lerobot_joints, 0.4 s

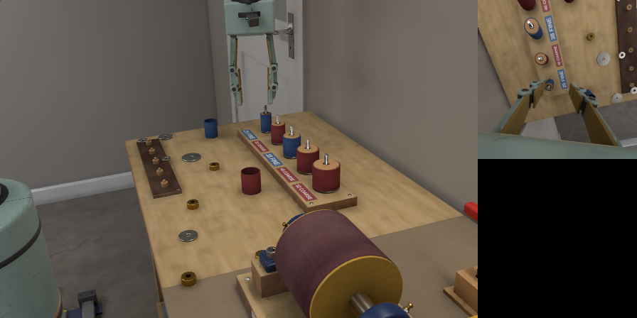R joints 73 31 106 0 43 -52, 239 -695 934, 0 0 -100, 37 93 0, 67. Torso joints 20. Base. Camera -930 -315 1300, 88 -24 -41, -29 -95 -6
{"j1.pos": 73.3, "j2.pos": 30.5, "j3.pos": 106.3, "j4.pos": 0.2, "j5.pos": 42.8, "j6.pos": -51.8, "grip.pos": 38, "t1.pos": 19.5, "forward.pos": 0.0, "left.pos": 0.0, "turn_left.pos": 0.0}

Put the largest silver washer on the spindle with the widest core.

{"j1.pos": 72.2, "j2.pos": 26.3, "j3.pos": 118.1, "j4.pos": 0.1, "j5.pos": 35.7, "j6.pos": -43.9, "grip.pos": 38, "t1.pos": 19.5, "forward.pos": -0.1, "left.pos": 0.0, "turn_left.pos": 0.0}
